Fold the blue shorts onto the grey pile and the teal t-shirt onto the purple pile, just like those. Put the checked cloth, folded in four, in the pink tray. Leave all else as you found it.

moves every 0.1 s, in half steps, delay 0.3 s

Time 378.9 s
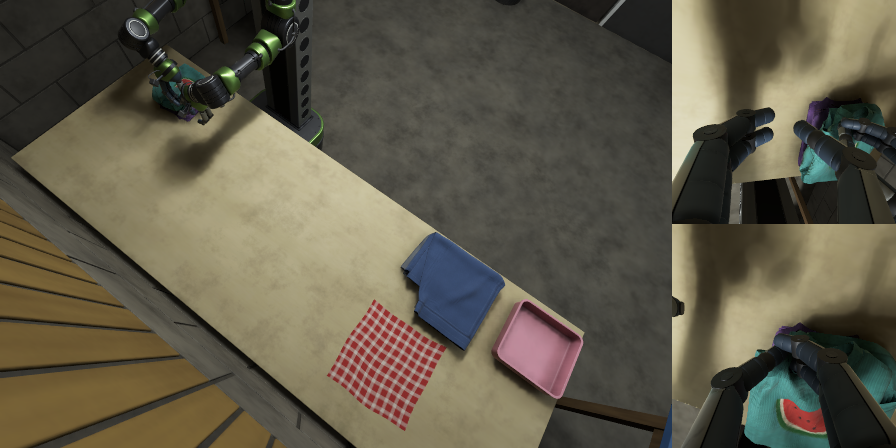C568 R373755461502598480403506522000t500496645i512499646m488503647e381699557 L396747441474596514417471547019t500519645i512482646m488482647e469701499

R498506504 L501498503
hold
hold
hold
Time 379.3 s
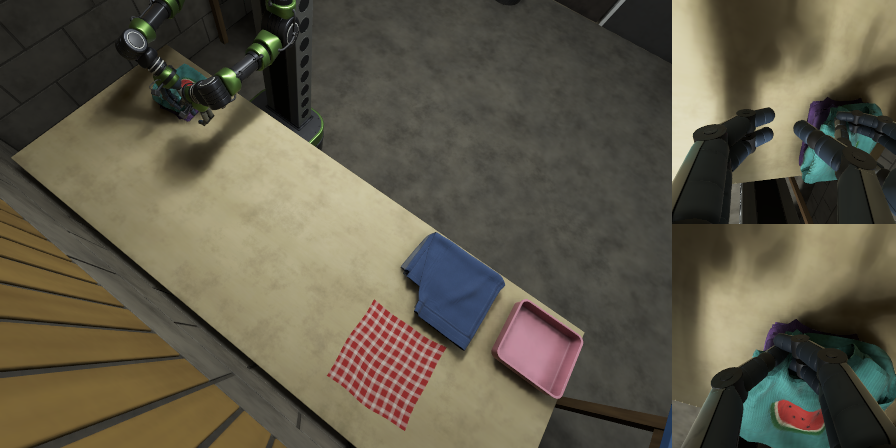C568 R372759461501600491402503520000t500496645i512499646m488503647e380698552 L396748440474596514417471547019t500519645i512482646m488482647e469701499

hold
hold
hold
L498498504
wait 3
R501504503
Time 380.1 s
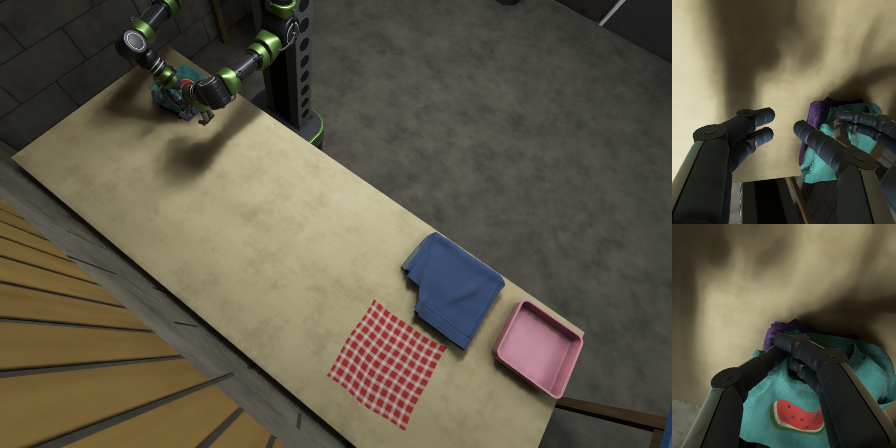C568 R372759461501600491402503520000t500496645i512499646m488503647e380698552 L396747441474596514417471547019t500519645i512482646m488482647e469701499

R501508503
R501510503
R500510504
hold
hold
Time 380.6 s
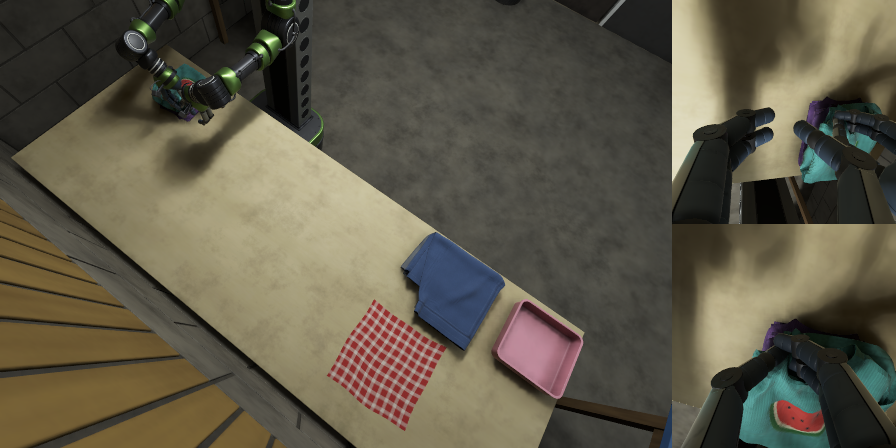C568 R372760461501600491402503520000t500496645i512499646m488503647e380698552 L396747441474596514417471547019t500519645i512482646m488482647e469701499

hold
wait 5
R501498503t500520488i500486492m500482490
R501496503t500506495i500500497m500496495
R501494503t500490500i500516501m500512500
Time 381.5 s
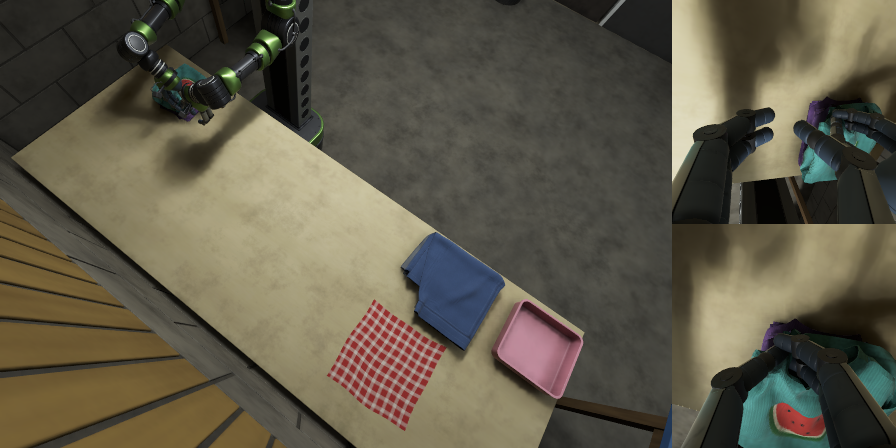C568 R372761461501600491402503520000t500496645i512499646m488503647e380698552 L396747441474596514417471547019t500519645i512482646m488482647e469701499

Rt500484501i500520501m500512499
R499494502t500482502i500515501m500517500
Rt500489501i500509500m500511500
R499494502t500497500m500506500
Ri500502500
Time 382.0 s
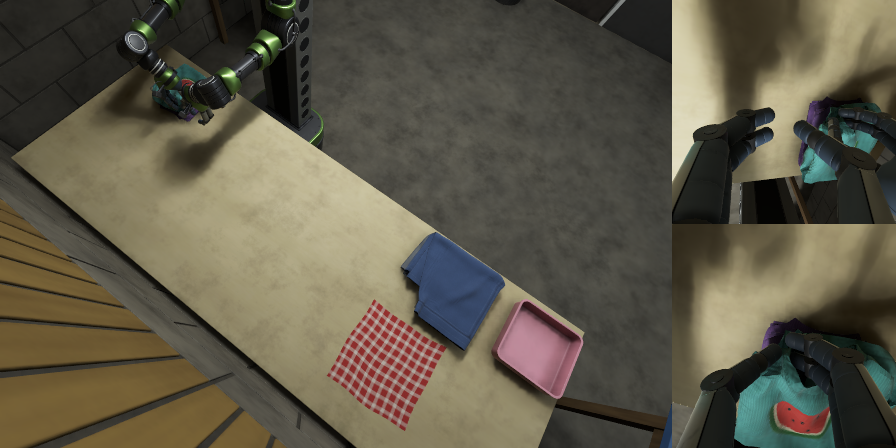C568 R372760461501600491402503520015t500483645i512515647m488514646e380698552 L396747441474596514417471547019t500519645i512482646m488482647e469701499

R501496503
Rt500502499i500499500m500499500
Rt500505498i500496499m500497499
Rt500506498i500495499m500496499
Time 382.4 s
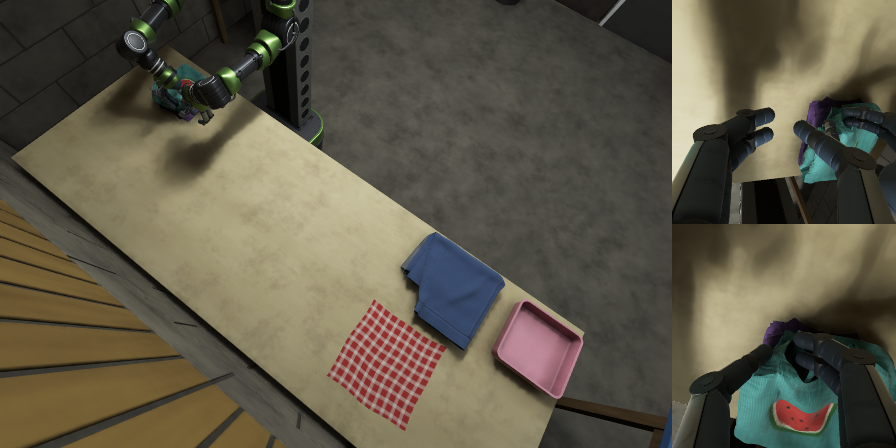C568 R372759461501600491402503520022t500480645i512519646m488519646e380698552 L396747441474596514417471547019t500519645i512482646m488482647e469701499

hold
Rt500502500
R498490499t500500501i500500499
R496474498501504498500t500495502i500505501m500504501
R487460499502510496500t500490501i500510501m500509501
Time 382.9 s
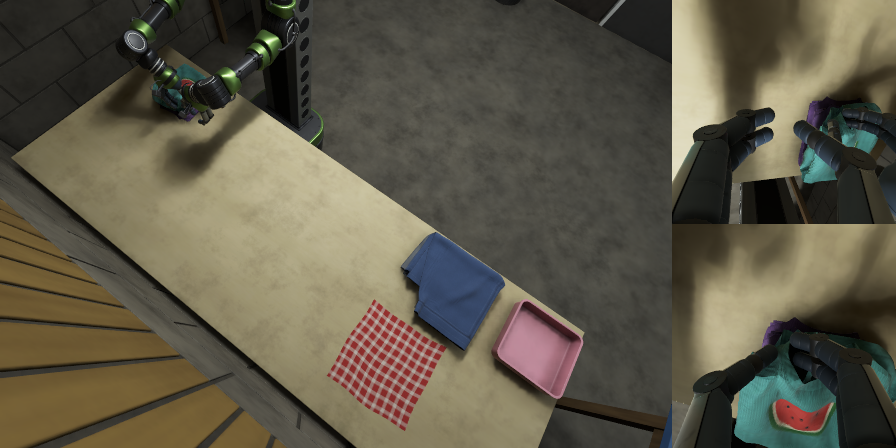C568 R372759461501600491402503520013t500485643i512514645m488516645e380698552 L396747441474596514417471547019t500519645i512482646m488482647e469701499

R474452503503518493500t500489501i500511501m500510501
R459456512504526491500i500508501
R449468520506532487500
R441482527508534488500 L501498503
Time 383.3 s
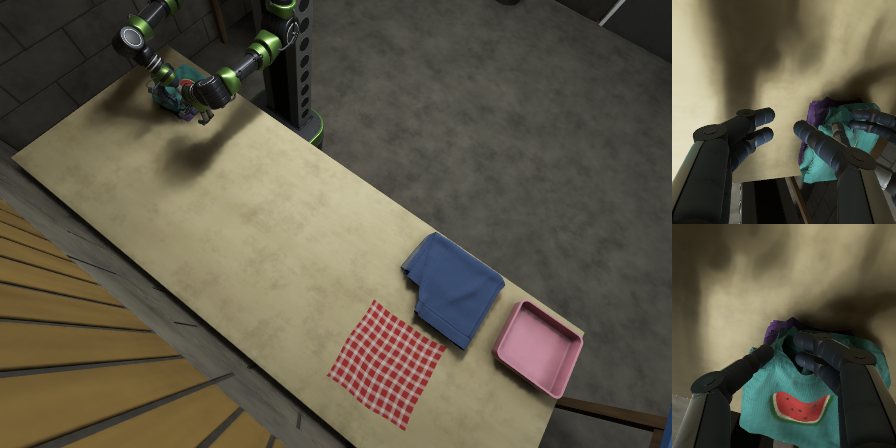C568 R370754461503600492403505525028t500477645i512522646m488523646e379698552 L396747441474596514417471547019t500519645i512482646m488482647e469701499

R436488532510536489500
R436488532510536489500
R436488532510538489500
R438492533510538489500
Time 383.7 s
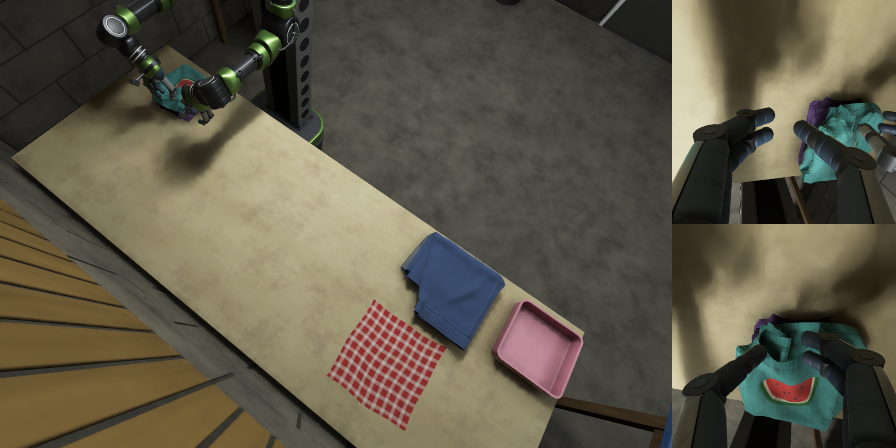C568 R360749465509599495411510544035t500473645i512526647m488526646e377698554 L396747441474596514417471547019t500519645i512482646m488482647e469701499

R439500535511538492500
R438508537511536494500
R439512540513536495500
R439514540513536495500
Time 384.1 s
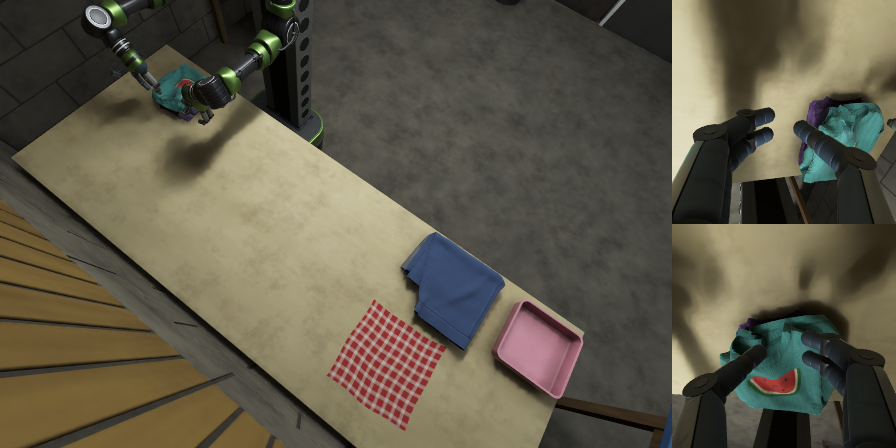C568 R349748471515599498425513564036t500473645i512526647m488526646e374698556 L396747441474596514417471547019t500519645i512482646m488482647e469701499

R439514540513538495500
R440516538513538495500
R440514538515538496500
R445514536513534495500
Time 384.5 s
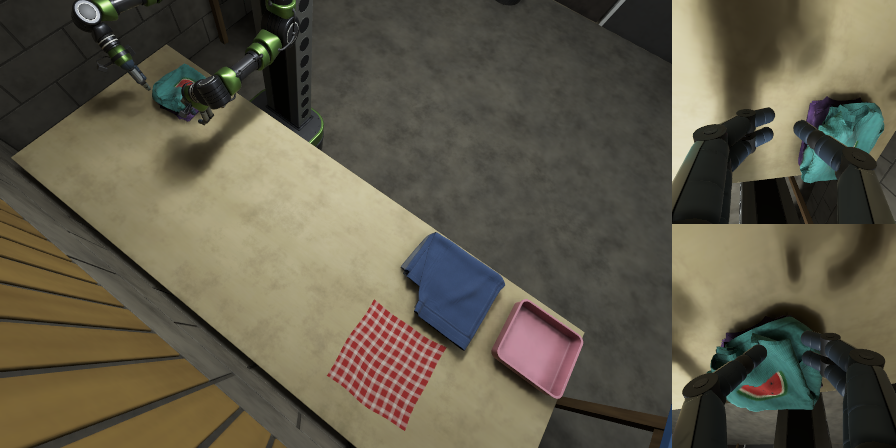C568 R338751478519598502441509580036t500473645i512526647m488526646e372698557 L396747441474596514417471547019t500519645i512482646m488482647e469701499

R455510530511526496500
R470506521507518499500
R486502511
hold
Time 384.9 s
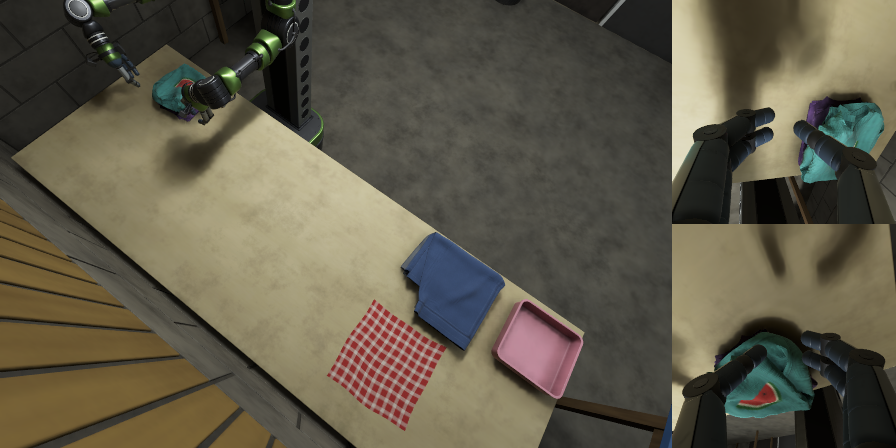C568 R328753484523597506460504592036t500473645i512526647m488526646e369698558 L396747441474596514417471547019t500519645i512482646m488482647e469701499

hold
hold
hold
R498500504498496499500t500504500i500496500m500496500 L486498511498504499500t500505500i500495500m500495500
R497500505495490497500i500495500 L470498521495506497500
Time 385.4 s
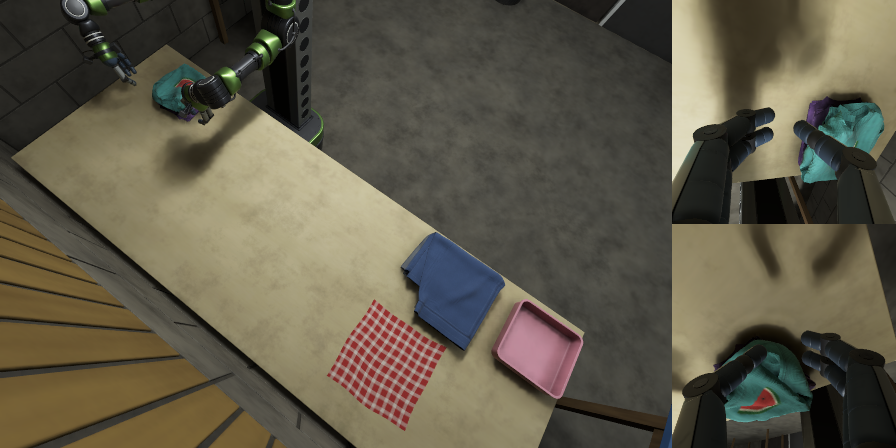C568 R326754485523597507464502593036t500473645i512526647m488526646e369698558 L396747441474596514417471547019t500519645i512482646m488482647e469701499

R494500508489484495500t500505500i500495500m500496500 L447496537491510496500
R490500511487478494500t500505500i500495500m500496500 L430496549486514496500
R490502513486476493500m500496500 L421494556485516495500
R490502513486474493500t500503499i500497499m500498499 L417496558485516495500
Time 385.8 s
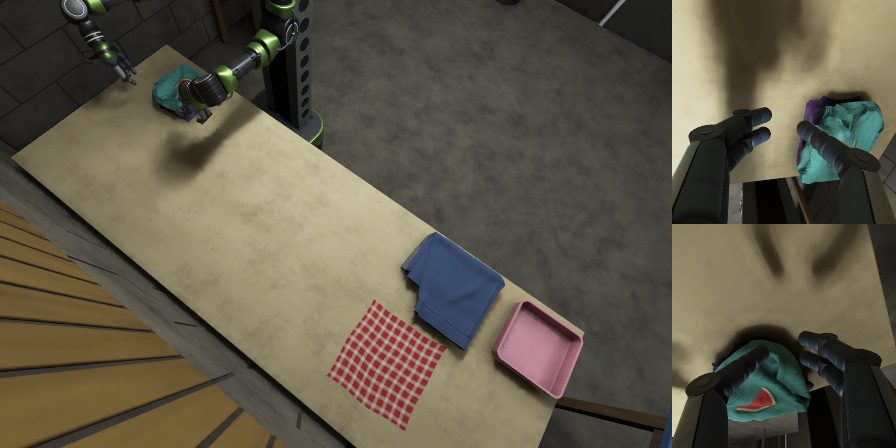C568 R326754485524597505459505591028t500477645i512522647m488523646e368698558 L391747444476596513418473550028t500523645i512478646m488478647e468701499

R491502514484474492500t500508497i500493498m500493498 L418498556486516493500
R492502512482472491500t500501500i500498500m500499500 L422502558487518494500
R491504514479472492500t500504499i500496499m500497500 L427504556487518494500
R491506514479472492500t500496502i500503501m500501501 L432508556489516495500
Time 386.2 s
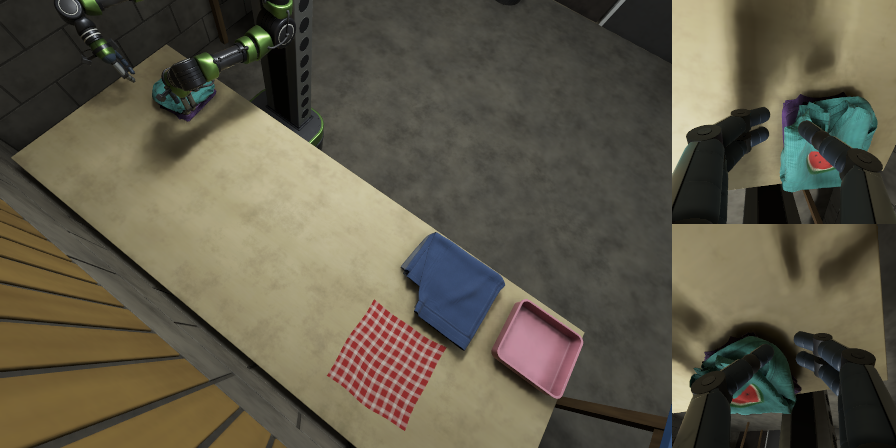C568 R324754487527596501448514584020t500481645i512518646m488519646e366697558 L379747452481598506422481559029t500524645i512477646m488477647e466701499

R491506515477472492500m500501501 L432510554489516495500
R491504514477472492500 L435514553489516495500
R494506513477472492500 L446522545490514493500
R496506509479470492500 L461530535492512494500
